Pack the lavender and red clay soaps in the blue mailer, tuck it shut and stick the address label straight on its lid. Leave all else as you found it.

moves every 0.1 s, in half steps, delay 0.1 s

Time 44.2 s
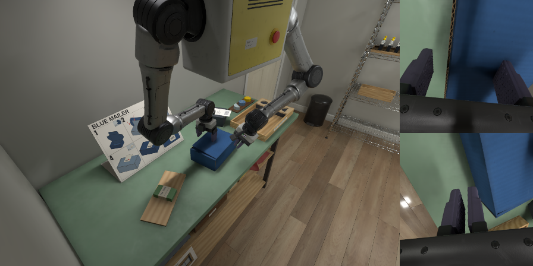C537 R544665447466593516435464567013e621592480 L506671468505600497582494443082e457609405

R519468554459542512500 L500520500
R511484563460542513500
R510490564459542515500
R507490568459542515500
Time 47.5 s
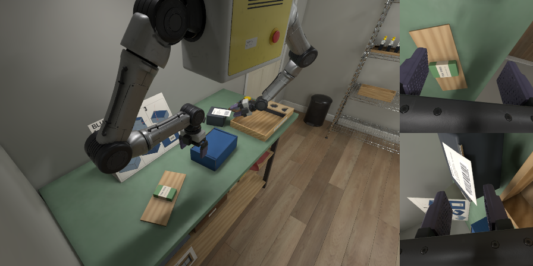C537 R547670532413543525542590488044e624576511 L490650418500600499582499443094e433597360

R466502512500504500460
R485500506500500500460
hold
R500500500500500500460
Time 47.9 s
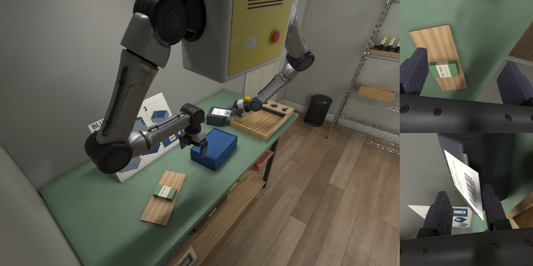C537 R541670534414544527542590487037e621580509 L490650418500600499582499443094e433597360

R500500500500500500467
hold
R500500500
hold
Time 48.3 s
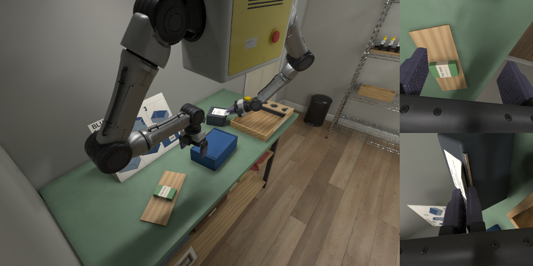C537 R541670534414544527542590487002e621580509 L490650418500600499582499443094e433597360

hold
hold
R500478500
R500454500500500500500
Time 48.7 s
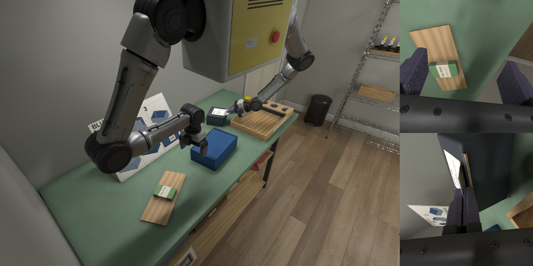C537 R541670534414544527542590487000e621580509 L490650418500600499582499443094e433597360

R501434498
R500422497500498500500
R497424490500486500500
R493434480500472497500
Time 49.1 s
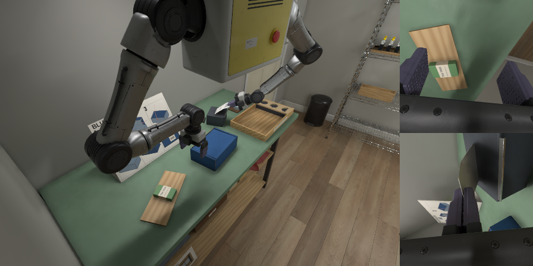C537 R541656533414544526542590487000e628572510 L490650418500600499582499443094e433597360

R486456465500454497500
R483476452500440497500
R484490451501434496500
R485494449500432493500
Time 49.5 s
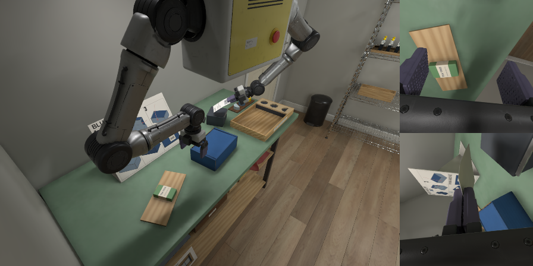C537 R538648525411546495546589503000e627560523 L490650418500600500582500443094e433597360

R484498448500432493500
R482498447502432494500
R480500443502430494500
R479500442502428494500
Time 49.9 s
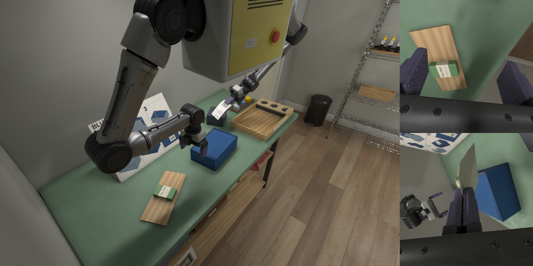C537 R535647514425550456543587526000e616556536 L490650418500600500582500443094e433597360

R476500442504426495500
R474500441505426496500
R472502440505426496500
R474502438506426495500
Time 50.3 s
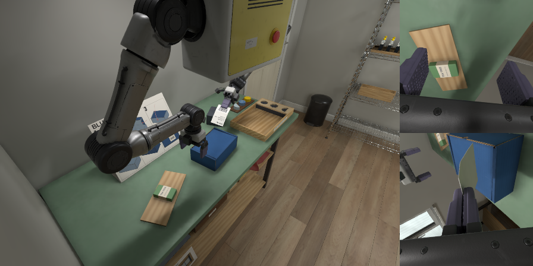C537 R530646502458553427526585547000e600556546 L490650418500600500582500443094e433597360

R472502437507426498500
R473502435508428499500
R474504434507428500500
R474504434506428499500
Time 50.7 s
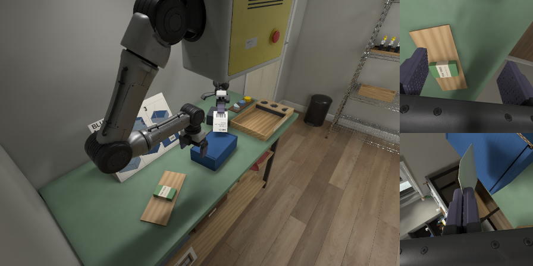C537 R525647488500558419499581558000e574558553 L490650418500600500582500443094e433597360

R473504433506428499500
R472504430506428502500
R475504429505428504500
R476504428505430504500
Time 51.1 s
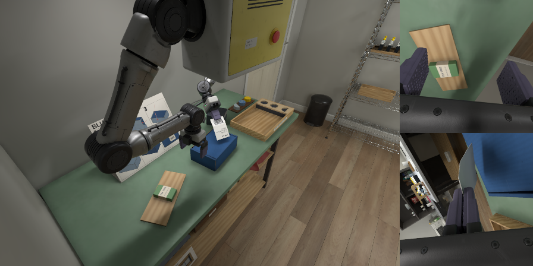C537 R519648474540561432469579553000e543560550 L490650418500600499582500443094e433597360

R479504437505440504500
R485504454503454502500
R493502472502472501500
hold
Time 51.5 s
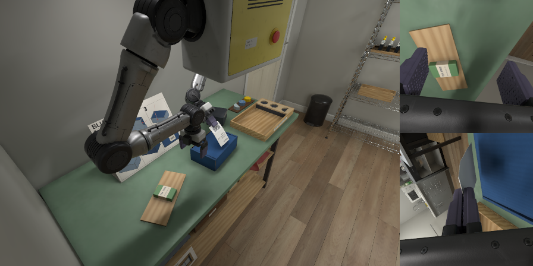C537 R516649462562564454449577538000e517563537 L490650418500600499582499443094e433597360

hold
hold
R500504500
R500520500e516522495
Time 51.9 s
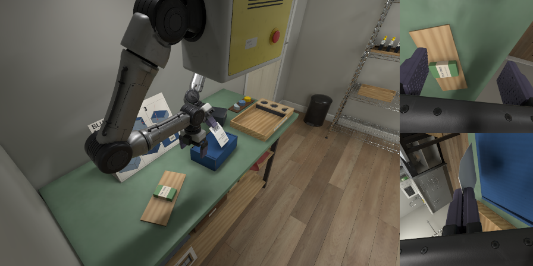C537 R515649462563564455448577537000e515563535 L490650418500600499582499443094e433597360

R499534502e527540490
R495538504e521536488
R488534509e510526487 L505502506500500500460
R482532514e511526486 L531512535500502500460
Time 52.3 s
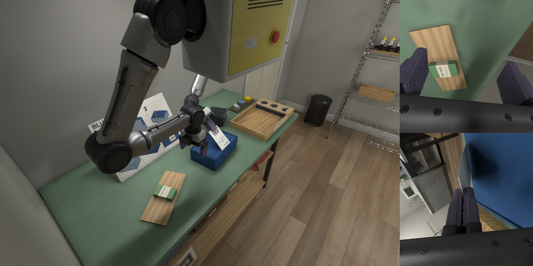C537 R515655462563564455448577537000e519569533 L490650418500600499582499443094e433597360

R482534514e516532485 L562524568500502500460
R486536515e513530482 L580530587500500497500
R487538510502500501500 L579530588500500497460
R489540504 L577530587498500499460
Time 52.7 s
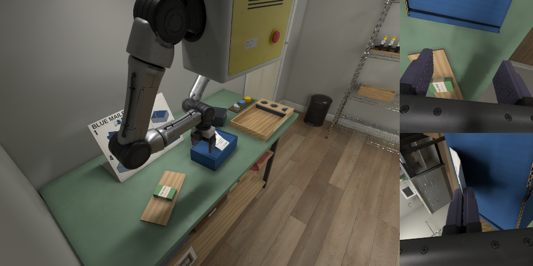C537 R511662465563564455448577537000e521575530 L503655432501600499582498442077e443605372

R493540502500500500516 L578532586498500499460
R499526502500500500500 L578532583500500497464e573520586
L568534576
L543542557
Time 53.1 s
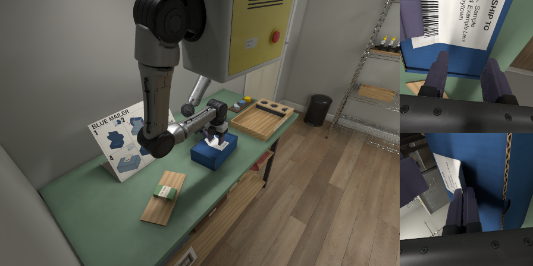C537 R510669465563564455448577537000e521580525 L518662450502600498581497442041e459611390

L519550534
L500548513
L499536504
L500520500
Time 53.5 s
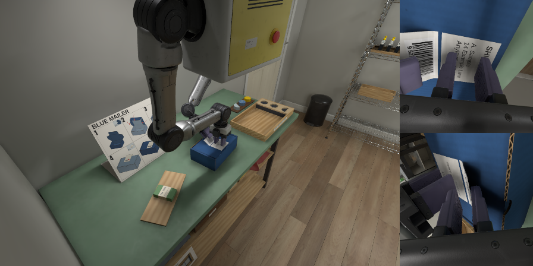C537 R510669466563564456448577537016e521580526 L522672457502600498581497442027e467612398

hold
hold
R487492510
R472482521
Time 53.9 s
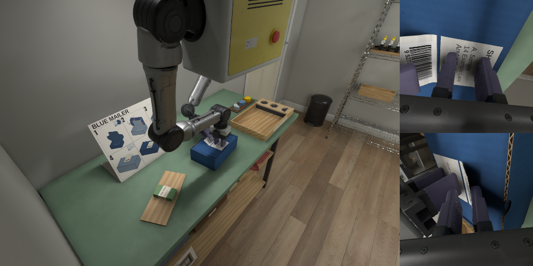C537 R510669466563564455448577537016e521580526 L522673457503600498581497442027e467612398

R452470534
R451460543500500500540 L497502500
R471444563500500500540 L492482504
R502434581500500500540 L480462513
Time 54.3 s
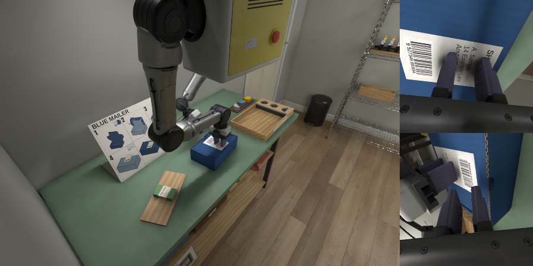C537 R501662473562564455448577537016e518575528 L522672457503600498581497442027e467612398

R534436592500500500540 L460468530
R552444591500500500540 L445494541
R563452589500500500540 L457518528
R568456586498500499540 L482528511
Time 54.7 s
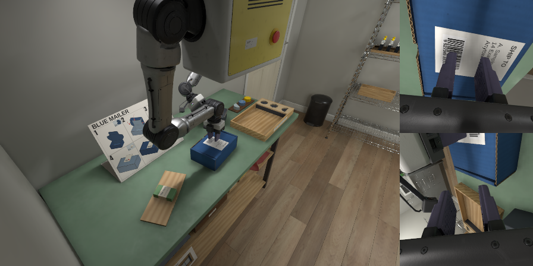C537 R508649492562565456447576538038e526563542 L513668463502600498581497442027e462611401

R560466567498500499540e572466541 L500528500
R541476548500500500540e559486524 L500522500
R519488524501500498534e534496511 L500512497
hold
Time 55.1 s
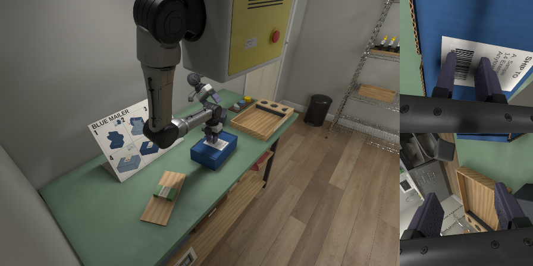C537 R519642505562565455447576538074e541555552 L513673464503600498581497442027e462611402

hold
hold
L496474492
L490446483500500500540
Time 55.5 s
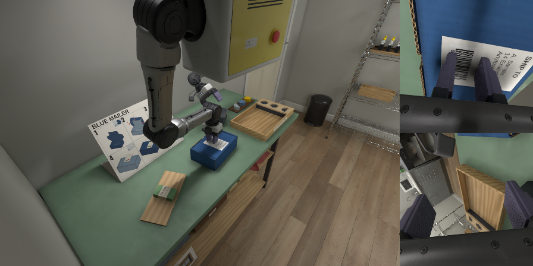C537 R519642505562564455448577538094e542555552 L513673464503600498581497442027e462611402

L477436463500500500540
L464448441500500500540e450494450
L452460420500500503540
L446466408500500503540
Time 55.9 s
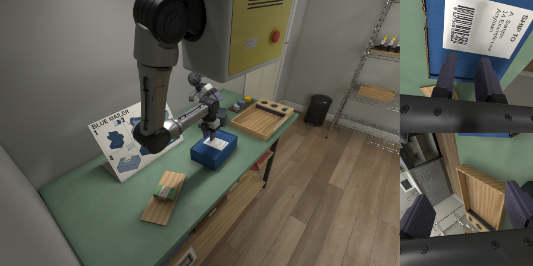C537 R519642505562564455448577538094e542555552 L507661455503600499581497442029e455610395

L446470402502500501540
L443472403502500501540
L442470404500500503540
L445472407499500502533
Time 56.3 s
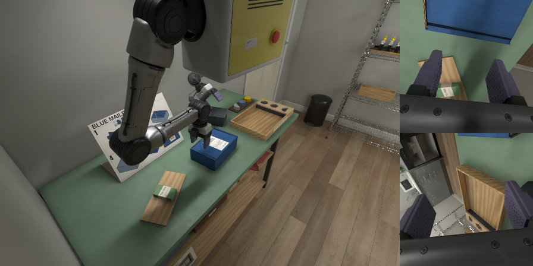C537 R519642505562564455448577538094e542555552 L496654435501600500581499442065e442605376

L456478425
L468484449
L486492475502500501500
L496498492
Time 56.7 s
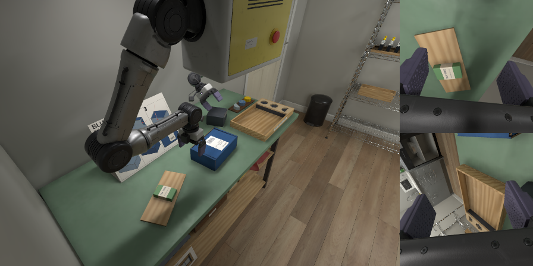C537 R519642505562564455448577538094e542555552 L487650421501600500581499442094e432597362

hold
hold
hold
hold
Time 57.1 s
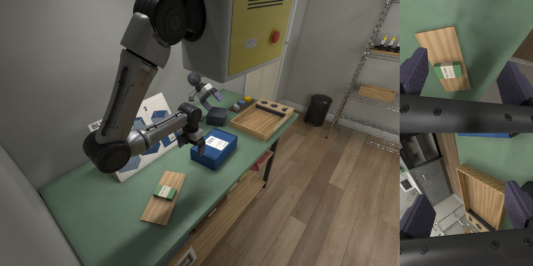C537 R519642505562564455448577538094e542555552 L487650420500600500581500442094e432596360

hold
hold
hold
hold
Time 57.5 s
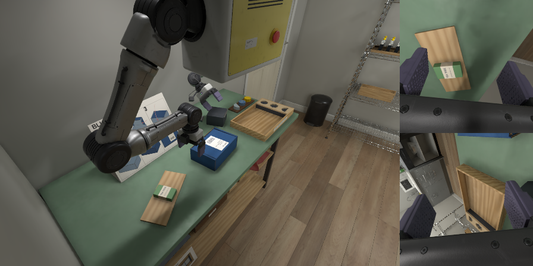C537 R519642505562564455448577538094e542555552 L487650420500600500581500442094e432596360

hold
hold
hold
hold
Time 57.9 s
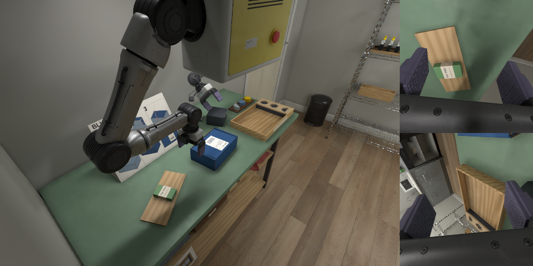C537 R519642505562564455448577538094e542555552 L487650420500600500581500442094e432596360

done
